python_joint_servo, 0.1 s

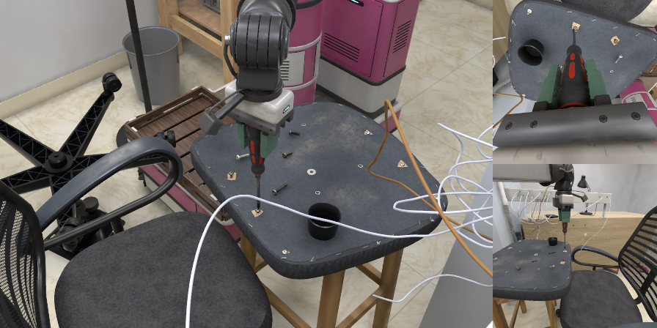R joints -41 97 155 155 0 -97 28, 574 559 838, 0 0 -100, 23 -97 0, 30. Camera 1015 1031 1399, -48 -55 -69, -75 67 -1
arm.servo_j([-0.722, 1.691, 0.155, 0.155, -0.003, -1.692, 0.485])
arm.gripper.move(0.030)

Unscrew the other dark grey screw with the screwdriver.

arm.servo_j([-0.722, 1.692, 0.155, 0.155, -0.003, -1.695, 1.017])
arm.gripper.move(0.000)
